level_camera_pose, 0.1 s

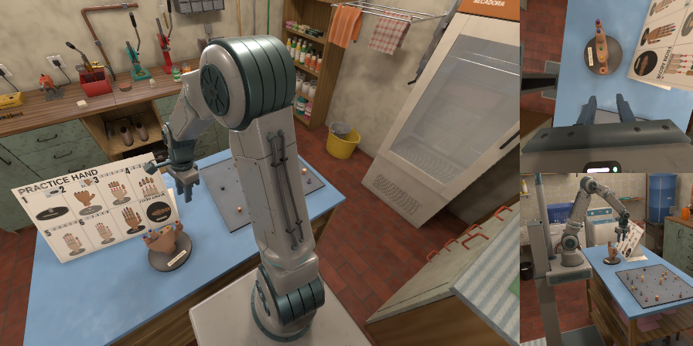R -251 551 408, -16 97 -17, -73 0 68, 36. Base. Camera 776, 0 74 68, 100 0 0
R437638352484597483427500568036 B500500500

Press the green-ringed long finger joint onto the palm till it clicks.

R449644366487598487427500568036
